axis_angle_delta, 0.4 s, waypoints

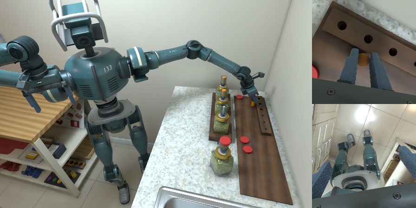R 321 -146 396, 0 0 -100, 0 -100 0, 110. L 256 832 57, 15 44 -88, 95 -31 0, 20. Base. Camera 937 93 761, -77 16 -61, 29 95 -11

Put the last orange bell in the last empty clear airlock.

right position: 0.0 0.0 0.0
left position: 1.6 -4.2 7.3; rotation: 0.00 -0.02 -1.00 3.8; gripper: 1.0
base: 0.0 0.0 0.0
